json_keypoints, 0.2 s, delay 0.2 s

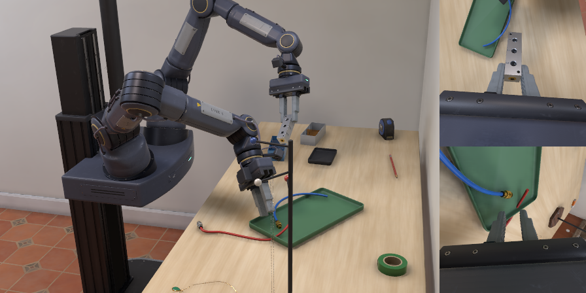R 532 -339 53, 42 -56 -72, 62 -40 67, 22. L 532 -35 190, 10 -53 -84, -93 24 -26, 25. Camera 818 -1571 734, -29 88 -37, 96 29 -4
{"right": {"points": [481.8, -271.9, 138.7, 518.7, -330.3, 38.3, 545.0, -347.4, 66.9]}, "left": {"points": [520.3, 29.4, 290.8, 511.2, -29.3, 184.2, 552.8, -40.1, 195.8]}}

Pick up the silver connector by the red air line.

{"right": {"points": [464.7, -300.0, 190.3, 492.5, -344.6, 79.5, 518.3, -375.5, 109.9]}, "left": {"points": [520.4, 29.5, 291.0, 522.7, -32.4, 187.7, 541.4, -37.2, 192.9]}}
